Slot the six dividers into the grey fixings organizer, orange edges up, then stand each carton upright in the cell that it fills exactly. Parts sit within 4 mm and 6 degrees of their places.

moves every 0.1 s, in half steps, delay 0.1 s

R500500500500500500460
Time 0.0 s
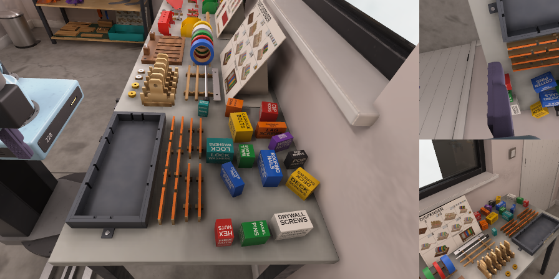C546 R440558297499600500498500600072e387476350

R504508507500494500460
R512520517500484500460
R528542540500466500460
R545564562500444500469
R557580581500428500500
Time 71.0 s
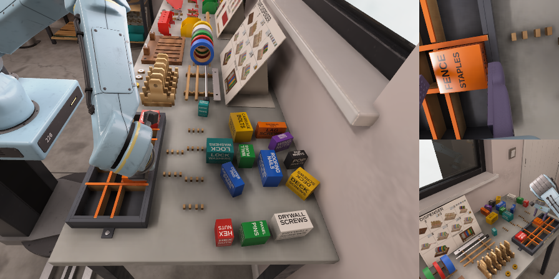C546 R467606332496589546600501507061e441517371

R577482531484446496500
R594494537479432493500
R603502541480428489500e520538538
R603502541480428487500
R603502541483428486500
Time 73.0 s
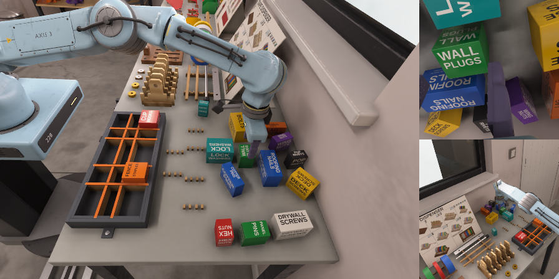C546 R530609358499600499497500600061e452545378

R500538498
R500534498
R501520496500500500472
R499510496
hold
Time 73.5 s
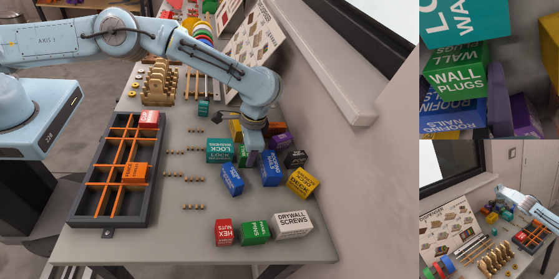C546 R530617357499600500496500600058e453549377

hold
hold
hold
R500498500
R500490500
R500476500
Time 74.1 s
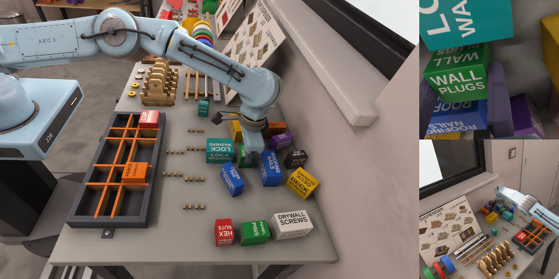C546 R530617357499600500496500600047e453549377

R500450500e495478505
R498426500e490466506
R494418501
R484428498
R466452494
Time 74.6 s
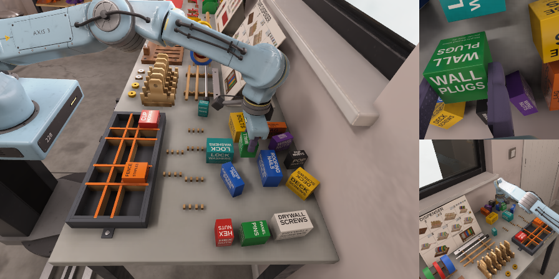C546 R529602357499600499496501600047e451542378

R449472490
R437486487
R425494486
R415498484e460428531
R408498482500502500500
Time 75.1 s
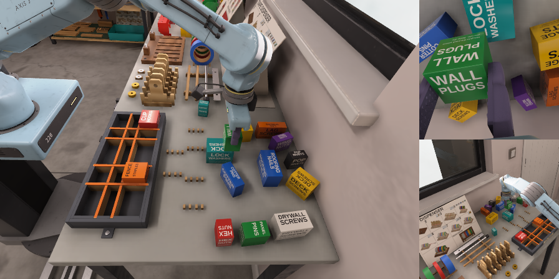C546 R515595354499600500496500600047e443521385

R394498481
R382498476
R378498477
R376500476e444438501
R379500475
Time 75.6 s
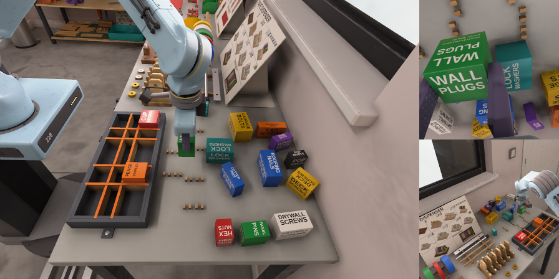C546 R485595347500600500497500600047e429501388

R380500475
R377498474
R380502477500502502500
R386510477e458466478
R402526479
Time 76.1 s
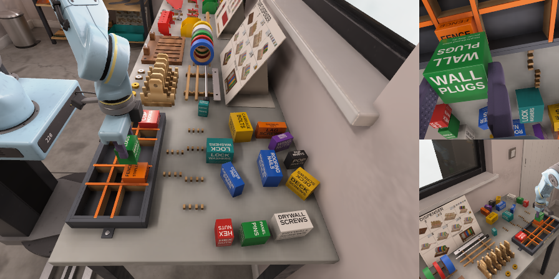C546 R452595341500600501498499600047e413486383

R428544485
R455546489
R481532495
R494516499
hold
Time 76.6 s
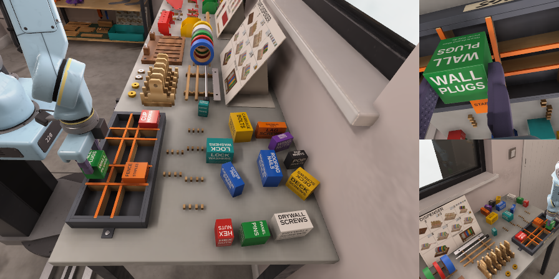C546 R435604337499600501498499600047e412485375

R500500500
hold
hold
R500502500
R502506500
R502510500
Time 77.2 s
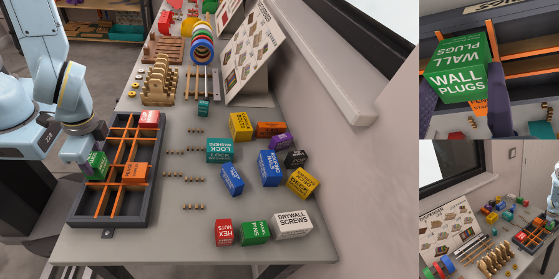C546 R434605337499600501498499600047e413486374

R500510500
R500510500
R500510500
R500510500
R498510500
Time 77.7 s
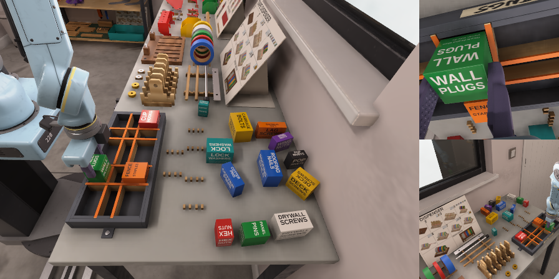C546 R435608337499600501498499600047e415487373

R500510500
R500510500
R500510500
R500510500
R500510500
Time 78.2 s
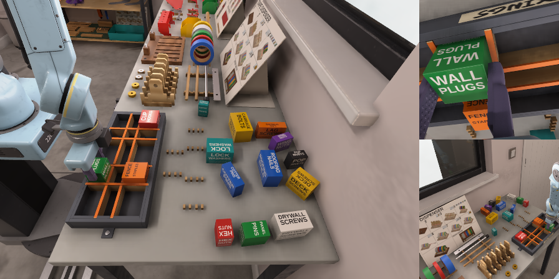C546 R435611337499600501498499600047e417489371

R500510500
R500510500
R500510500
R500510500498500500510
R500506500498500500507
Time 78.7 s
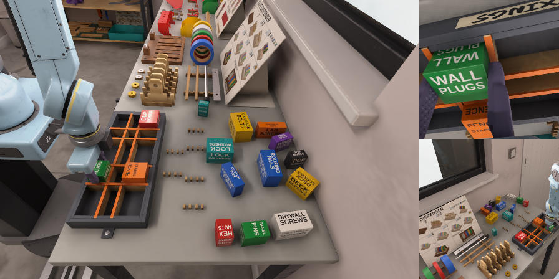C546 R435614337499600501498499600047e419490369

hold
hold
hold
hold
R499480504
R499464506
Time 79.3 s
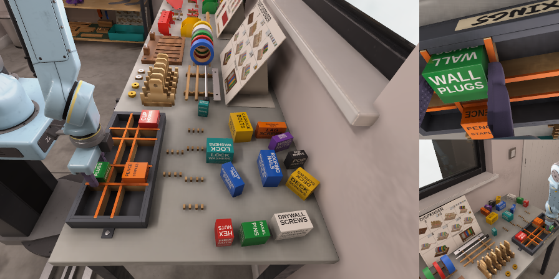C546 R435615337499600500498500600054e419491369

R499468504
R504482501502498500511
R517490498501490504500e508506518
R534494496498480508500e521516526
R563498495497462512500e537530525
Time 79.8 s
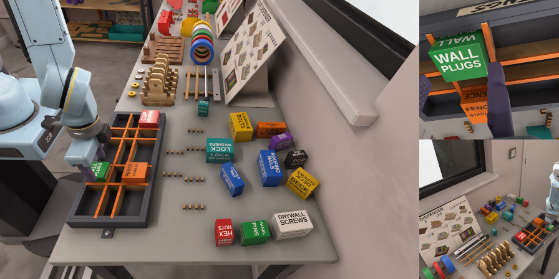C546 R436608337498600500494500600064e416488374

R587498488496444516500e550542524
R604500486493434519500e556552524
R612500486491430520500e556558522
R615500482487428520500e553560519
R620500481484428517500e550562516
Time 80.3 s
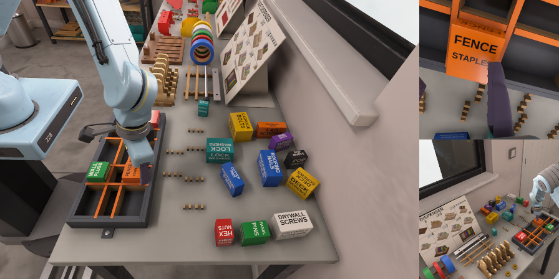C546 R460608335485598490445500584065e428500381

R619500483482428514500e544562513
R621500484481428512500e541560510
R624498480480426507500e538560505
R630498480478424505500
R628498481477424503500
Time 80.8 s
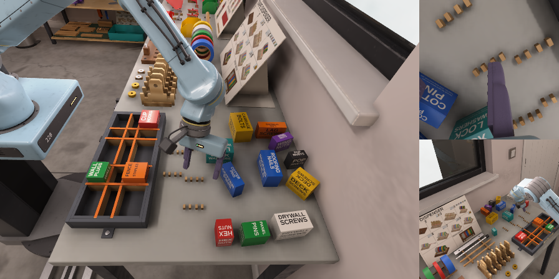C546 R494607330488592463404499529065e441517384

R627498483476426498500
R629498484477426494500
R627498483478426490500
R629498486480426487500
R628496488481428485500
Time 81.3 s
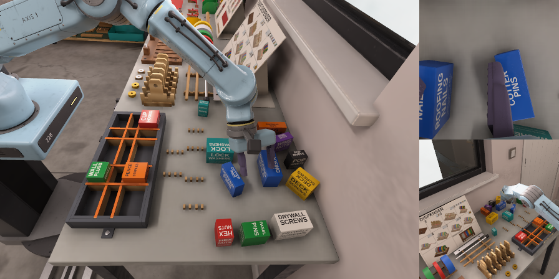C546 R529607326522581447409499460065e448532380

R618496487483432486500
R603498490487440485500
R574498491493458486500
R545500494496474491500
R521498497498486493500
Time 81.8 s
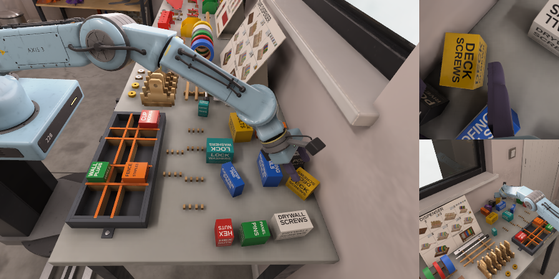C546 R558607325558570460444499417065e452548363

hold
hold
hold
R498510500
R498518500
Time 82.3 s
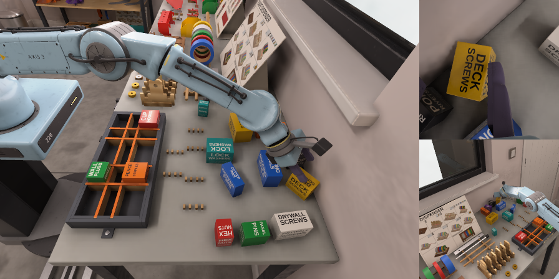C546 R561607324563568463450499414065e452550361

R500530500
R500538500
R500534502
R501522504
hold
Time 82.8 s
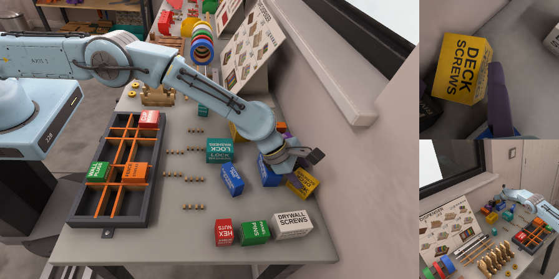C546 R561614325563568463450499414065e453555361

R502502500
R500500498502500500461
hold
hold
R500500502
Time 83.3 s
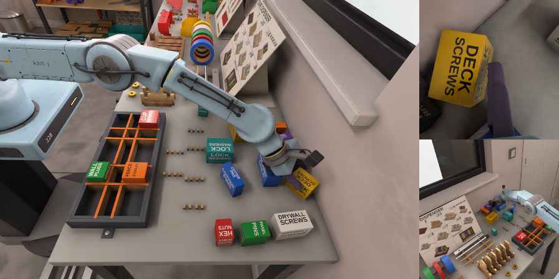C546 R561616325563569463450500414059e453556361

hold
hold
hold
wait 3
R500490500
R500476500
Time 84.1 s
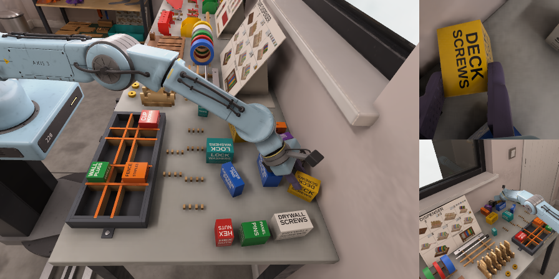C546 R561616325563569463450500414040e453556361

R500450500
R498430501500502500500
R486422507500504502500
R472432514501506502500
R451456523503510503500e484412550
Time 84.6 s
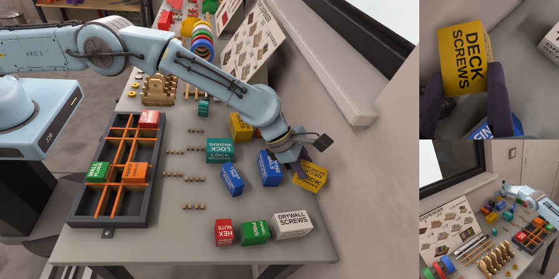C546 R560602325562569463448499414040e451545362

R433484531503516505500e478416565
R416494540502520507500e476420574
R403500545504522507500
R394500548507524506500
R389502549507526506500
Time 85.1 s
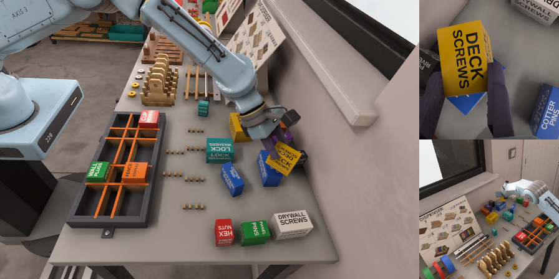C546 R540596334552573456437500423040e444522379

R389502551505526505500
R388502553505526505500
R386502553503526505500
R385502552501528502500
R386502553501528502500e447480592
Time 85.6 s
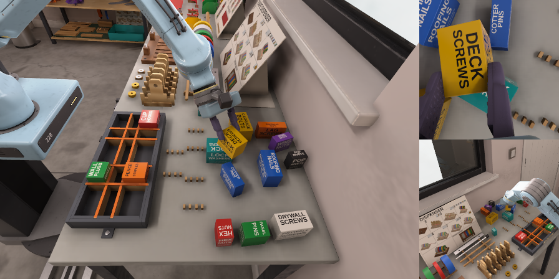C546 R509596347538577449420500440040e431507402

R387502551500526502500
R386502553498526500500
R388500553496526499500
R389500551494526499500
R389500551494526499500
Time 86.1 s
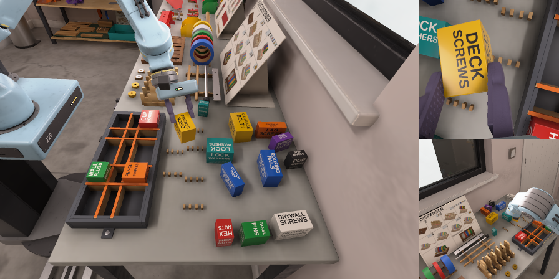C546 R477596361525577441408500461040e414503426

R389500551492526500500
R387500551490526500500e419516581
R389502551490524500500e415522578
R389504551490524500500
R405514545490522500500
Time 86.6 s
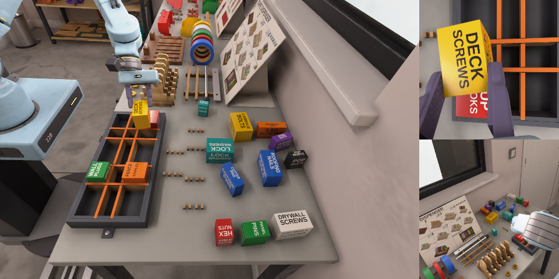C546 R446596374511572432401500484040e392505446

R428530532492518500500
R456536520496512501500
R481528510
R495516503
R500506502498500500500
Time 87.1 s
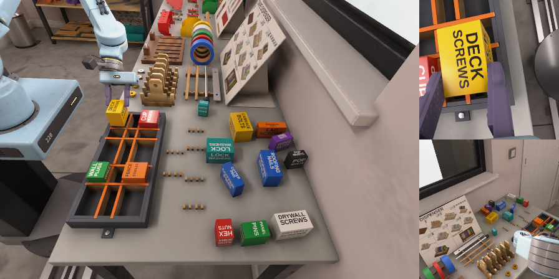C546 R429603381502568427400500497040e382512456

hold
hold
hold
R500500502
R499502504
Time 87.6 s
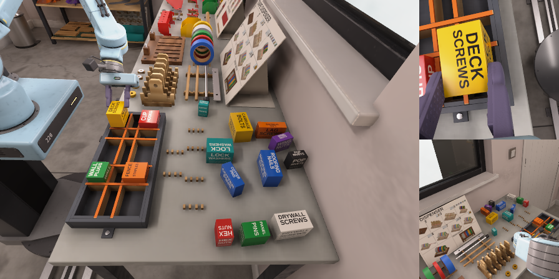C546 R429603381502568427400500497040e382513457

R501504506
R500504508500502500500
R498502508
R498502508
R501502506
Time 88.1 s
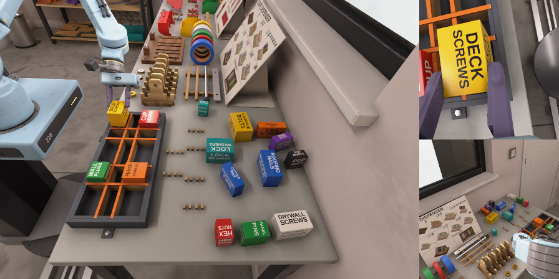C546 R429604383501568427400500498040e382513457

R501502504
R500504502
R500506500
R500508500
R500510500
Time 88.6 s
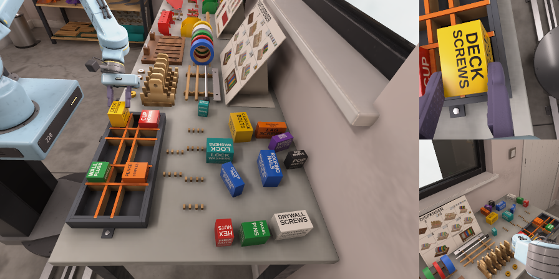C546 R429606384501568427400500498040e382514458

R500510500
R500510500
R500510500
R500510500
R500510500
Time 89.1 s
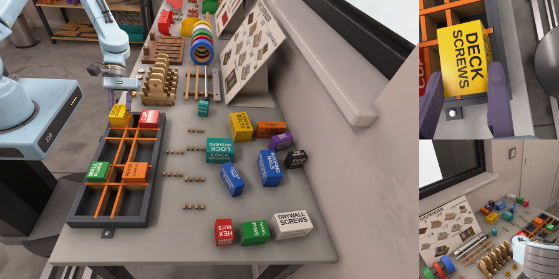C546 R429609384501568427400500498040e384516459

R500510500
R500510500
R500510500
R500510500
R500510500
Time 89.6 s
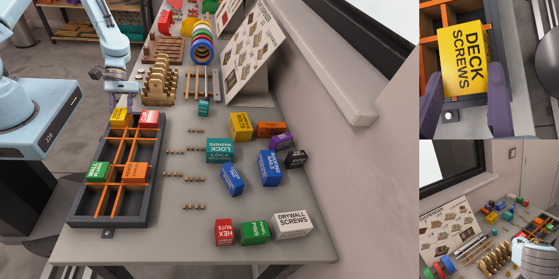C546 R429612384501568427400500498040e385519459

R500508500500500500510
R500504500500500500507
Re497506505
hold
hold
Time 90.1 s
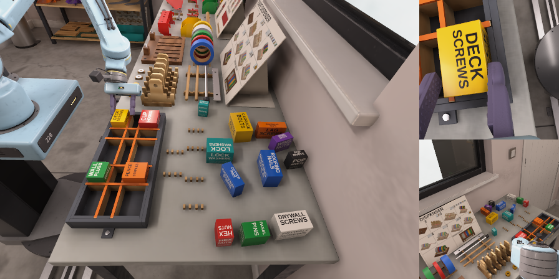C546 R429613384501568427400500498047e386520460

hold
R496482499
R494464501500502500500
R500462498502504500500
R513468497504508499520
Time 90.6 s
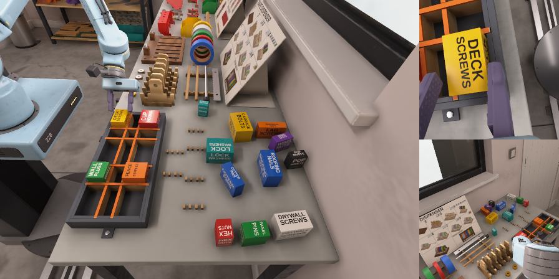C546 R428608384500568427400500499047e384517459

R535470490511520498500
R556470483517532498500e565468446
R578484476521544497500e589484437
R590496474526552494500e607496423
R602502471528556488500e609502413
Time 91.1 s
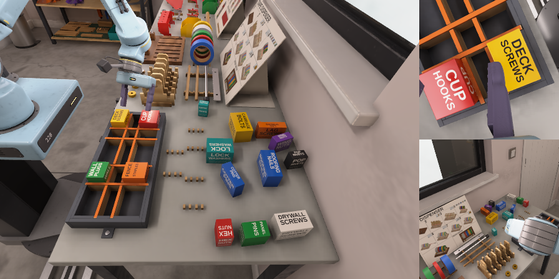C546 R442602380483578440404500528067e396509447

R604502471528558486500e604508412
R607504472527560482500e595518412
R614504470526562477500e587526414
R612504471522560477500
R612502471519558474500
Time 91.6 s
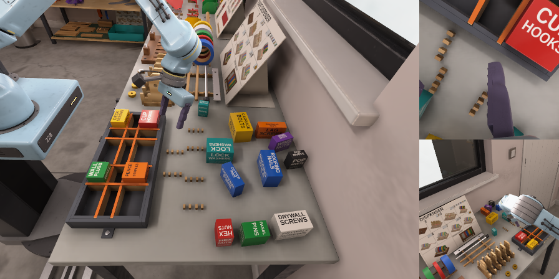C546 R472603373472593476434500575067e424513424

R614502470515560471500
R617502468513562470500e552548438
R609510473509556471500e546554454
R594518475506548475500e536552463
R568522481503536480500
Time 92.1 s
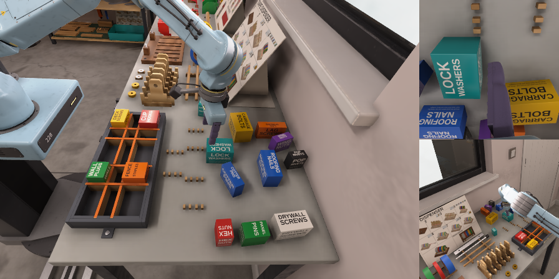C546 R503604365491600498483501599067e440525407

R542526487501522486500
R519518496500512492500
R506508501
hold
hold
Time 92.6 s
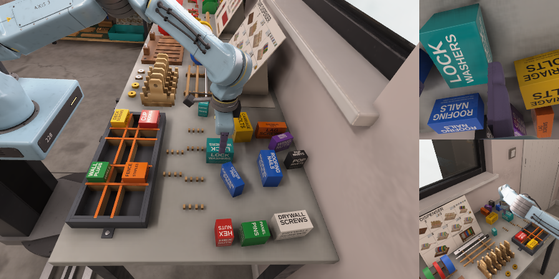C546 R511608363499600500498500600067e445532403

R500508500
R502518500
R502530500
R500536500
R499532498500502500500
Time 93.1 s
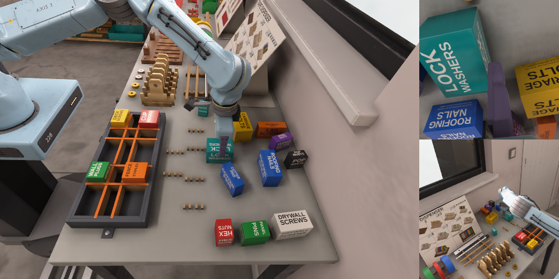C546 R511613363499600500498500600067e445534403

R499522496500502500473
R501510496
hold
hold
hold
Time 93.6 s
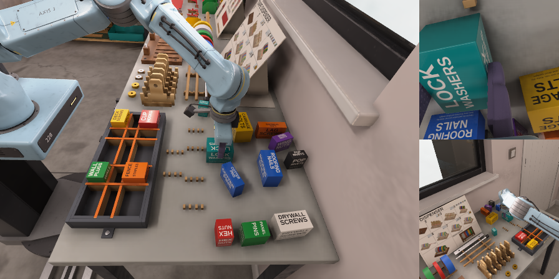C546 R511617363499600500499500600054e447537402

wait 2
R500490500
R498476500
R495450497500502500500e488474505
R490428491500508500500
R475422475498524500500
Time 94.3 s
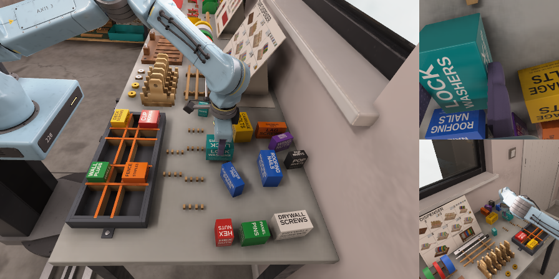C546 R511611362499600500500500600054e445534402

R459426455498540500500
R439446436500558500500e482462498
R422468422500572500500e488474497
R415488416500578500500e495488495
R416496414500580500500e503498488
